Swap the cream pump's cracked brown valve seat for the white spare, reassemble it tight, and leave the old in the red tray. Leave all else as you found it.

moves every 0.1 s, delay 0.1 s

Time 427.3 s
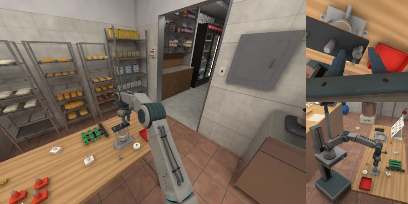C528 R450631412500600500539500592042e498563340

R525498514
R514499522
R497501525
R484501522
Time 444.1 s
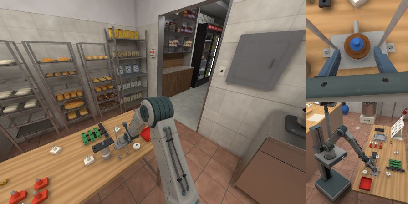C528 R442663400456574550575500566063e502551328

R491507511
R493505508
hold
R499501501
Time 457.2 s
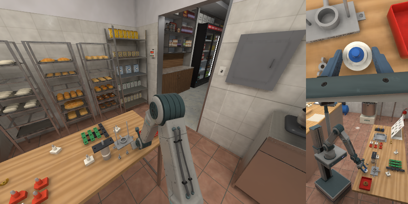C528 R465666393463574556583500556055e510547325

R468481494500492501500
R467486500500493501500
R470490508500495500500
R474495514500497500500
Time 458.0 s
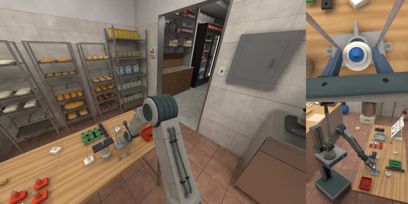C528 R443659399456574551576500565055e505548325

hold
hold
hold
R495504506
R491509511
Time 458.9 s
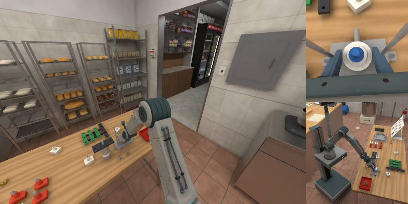C528 R439664405456574551576500565055e500554331

R500505500
hold
R500501500
hold
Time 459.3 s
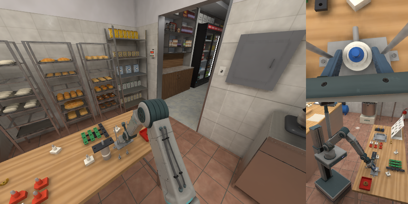C528 R438667405456574551576500565055e499555332

R500501500500500500510
R500501500500500500507
hold
hold
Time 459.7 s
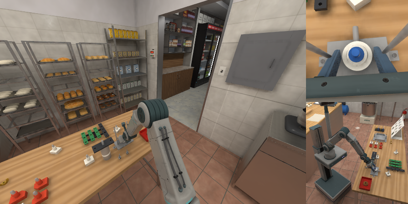C528 R438667405456574551576500565062e499555332

R501499499
R506498493500500501500
R512497486502500502500
R521495477503500503500
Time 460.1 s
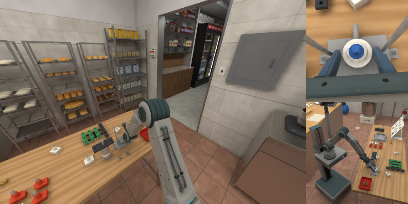C528 R440666403456574551576500565062e500554332

R527494469504500503500
R524494466504500503500
R513496467504500504514
R494500469504500503500
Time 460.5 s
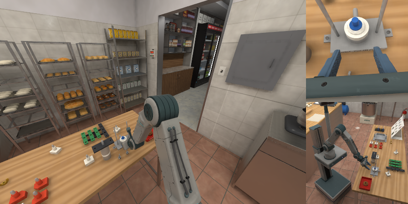C528 R449664390452568555576500565063e506548326

R477503470504500503500
R466505469503500503500
R463506468503500503500
R463506468503500503500
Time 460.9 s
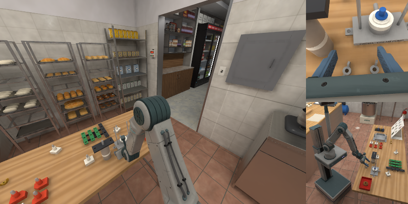C528 R439665376449563559576500565076e498547321

R465505469503500502500
R472504476503500502500
R481502484
R491501492
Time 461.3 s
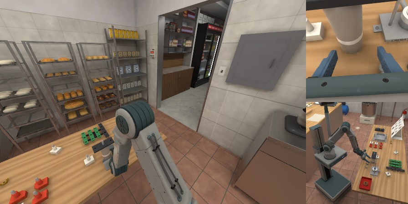C528 R426667365447558562576500565076e486551317

hold
R500500500
hold
R499501501
R495503506
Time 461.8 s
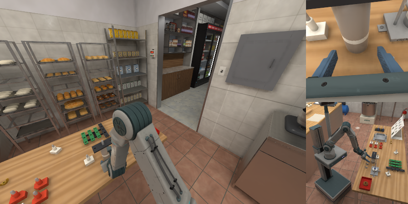C528 R424668363447558562576500565076e484551316

R489506512
R486508516
R485508517
R487505515
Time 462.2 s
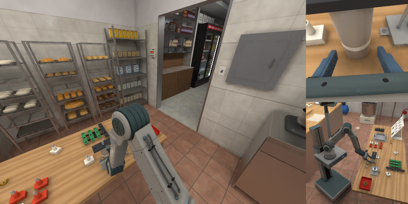C528 R420670368447558562576500565076e481554319

R490503511
R495501505
hold
hold
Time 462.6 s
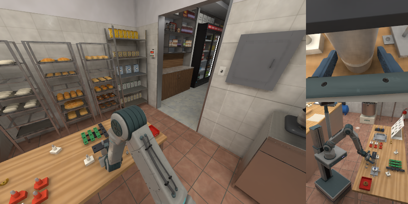C528 R416672373447558562576500565076e479557321

R500500500501500501488
hold
R500500500500500500500
hold
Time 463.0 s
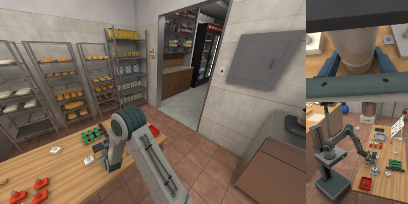C528 R416672373446557562576500565064e479558322

hold
R500500500500500500460
R500500500500500500460
R500500500500500500490
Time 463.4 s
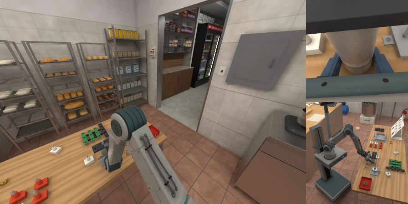C528 R416672373446557562576500565055e479557321

R500500500500500500490
R500500500500500500490
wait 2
R500494500
R501487500
R503479501
R508475503
R517471507
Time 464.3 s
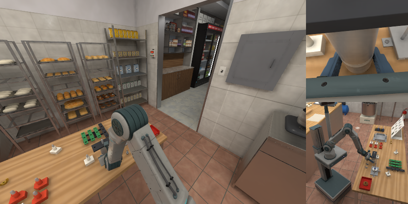C528 R416668373447558561576500565056e482555319

R525471513
R531476520
R532483524
R532486527
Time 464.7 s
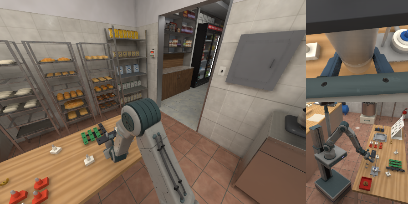C528 R426658378447558562576500565056e492547317

R532486527
R531486526
R529488524
R522490518
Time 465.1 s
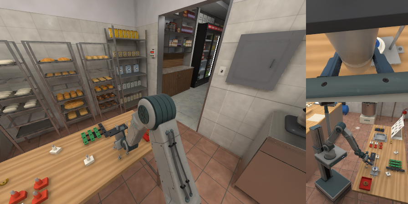C528 R439653390447558562576500565056e504545320

R515492512
R507494505501500501500
hold
hold
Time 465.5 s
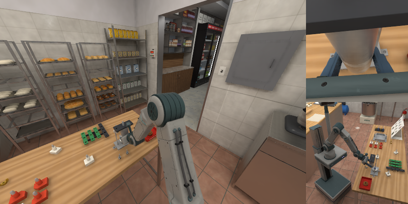C528 R446651396447558562576500565056e509545322

hold
R496497504
R491497510
R486497515
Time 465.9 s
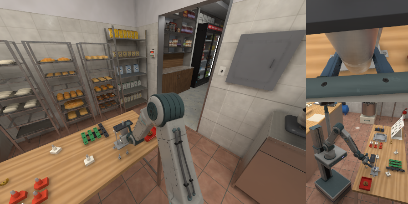C528 R445651398447558562576500565056e509545322

R485497516
R487497514
R491500510
R496503504
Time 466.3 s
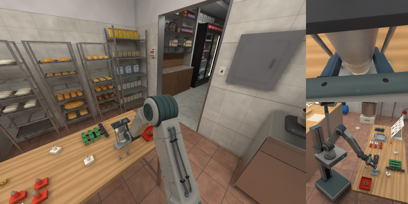C528 R439652404447558562576500565056e506548326

R499505500
R501506499
R501507499
R501509499
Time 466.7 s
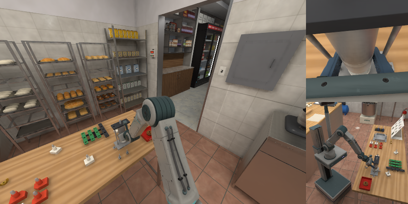C528 R438656405447558562576500565056e504551329

R501510499
R501509499
R501506499
R501501498
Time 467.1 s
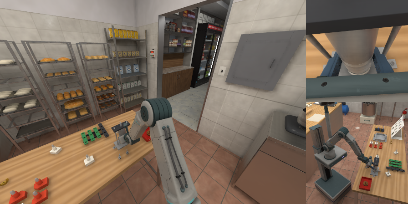C528 R438661405447558562576500565056e502554332

R501500498
hold
hold
R501497499
hold
R501497499501500501500
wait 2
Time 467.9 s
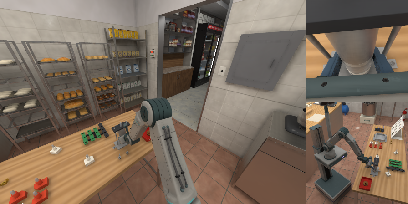C528 R438661405447557562576500565056e502554332

R501497499500500500500
hold
hold
R500499500500500500510
R500499500500500500507
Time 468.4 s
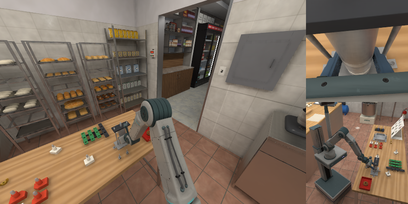C528 R438661405447558562576500565056e502554332

hold
hold
hold
hold
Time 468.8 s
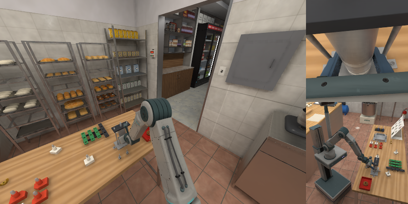C528 R438661406447558562576500565056e502554333

R502501497
R507501491
R513500484498500499500
R518500477493500494500
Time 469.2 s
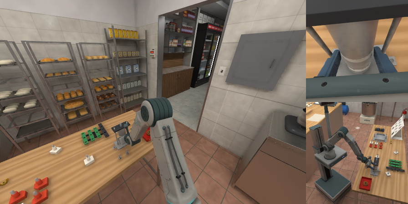C528 R440661403447558562576500565063e502554332

R519502472486500488479
R515507470477500481500
R512510470471500475500
R511510470468499472500
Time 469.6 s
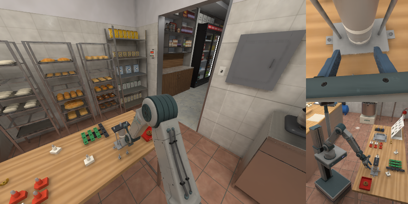C528 R446662393458577548576500565063e504547324

R512508469468499472500
R511505475474500477500
R507503483482500484500
R503501491490500492500
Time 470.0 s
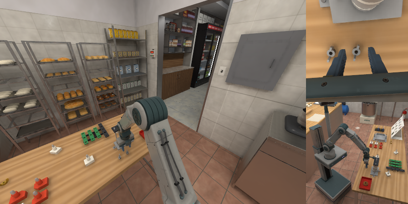C528 R452666380495600506575500566042e497549323

R502500497
hold
hold
R500506500500497499500
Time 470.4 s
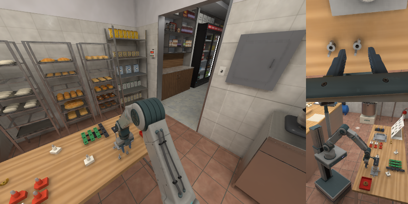C528 R452666379500600500575500566042e495551325

R501512500500495500500
R501515500500496500500
R501515500500497500500
R500514499
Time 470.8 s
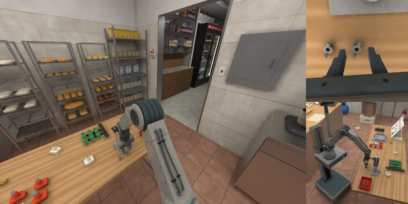C528 R453671378500600500572500570042e494553327

R500512500
R501507500
hold
hold
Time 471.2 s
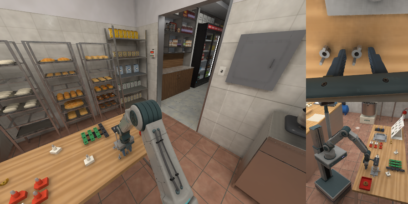C528 R453675378500600500571500570042e493555329

R500500500500500500488
R500500500
hold
hold
R500500500500500500470
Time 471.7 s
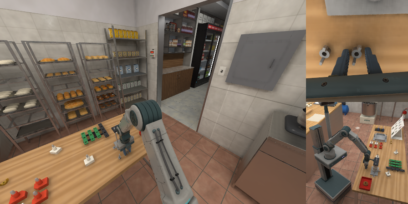C528 R453675378500600500571500570030e493555329

hold
hold
hold
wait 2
R500491500
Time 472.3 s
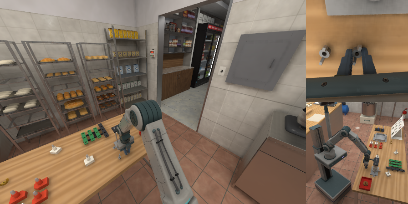C528 R453675378500600500571500570017e493555329

R500480500
R500466500500501500500
R500456500500502500500
R500450500
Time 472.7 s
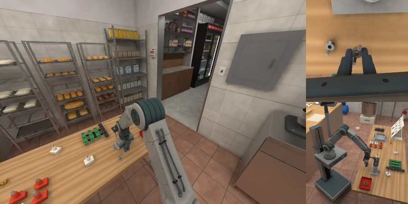C528 R453665378500600500572500570017e495552326

R500449500500502500500
R500449500
R500449500499502500500
R500449501
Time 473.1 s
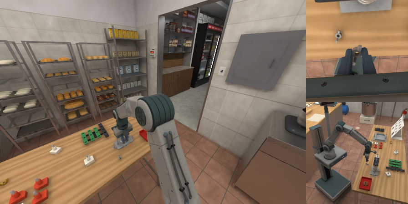C528 R453642378500600500574500568017e500544317

R500451505500501500500
R498459515500501500500
R497469527500502500500
R495484540
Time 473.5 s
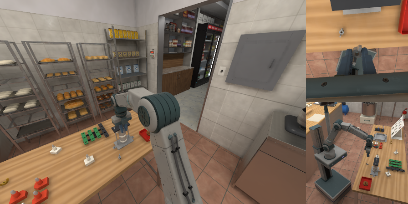C528 R452624381500600500575500566017e503541314

R495495548
R494501551
R495503548
R496502537
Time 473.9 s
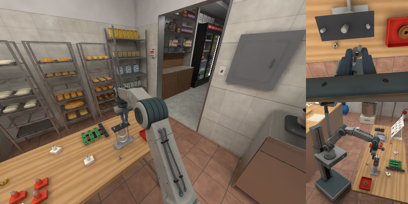C528 R450620403500600500576500565017e498551327

R497501525
R499500512
hold
R500500500
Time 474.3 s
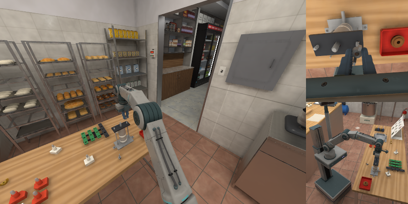C528 R449620412500600500576500565017e494561336

hold
R500501500
R500506500
R500512500
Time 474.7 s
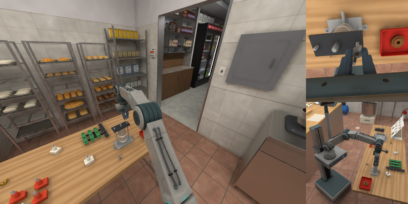C528 R449621412500600500576500565017e494561336

R500514500
R501512499
R501509499
R500508500
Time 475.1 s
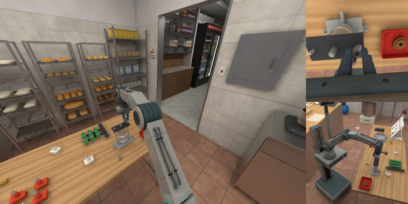C528 R449626412500600500576500565017e494561336

hold
R500502500
hold
hold
R500504500
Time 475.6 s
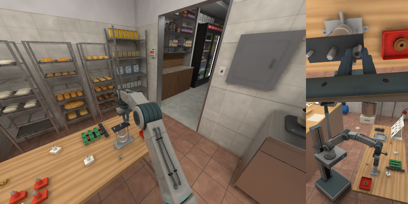C528 R449628412500600500576500565017e494561337

R500508500500500500525
R500507500
hold
hold
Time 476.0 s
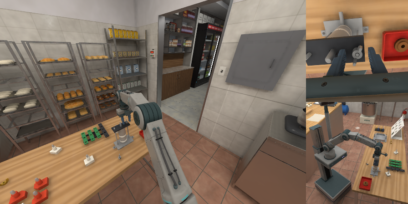C528 R449631412500600500576500565042e494562337

R500499502
R497499514
R497500526
R505502528
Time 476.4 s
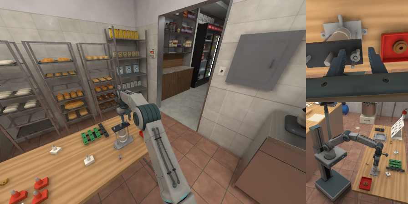C528 R448630416500600500576500565042e493564339

R517501520
R525499504
R526499491
R521499480
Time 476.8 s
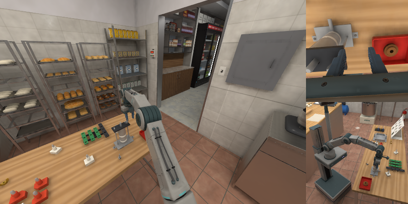C528 R456631421500600500576500565042e495569344

R513499474
R498500474
R484500480
R475500494
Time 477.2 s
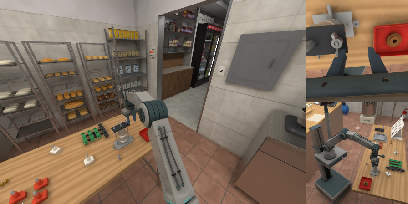C528 R458631412500600501576500565041e499558336

R473500507
R478501520
R486501526
R502501526
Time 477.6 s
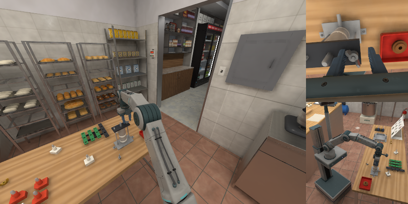C528 R449631416500600500576500565042e494564339

R517500520500500500500
R525500506
R527500492
R522499479
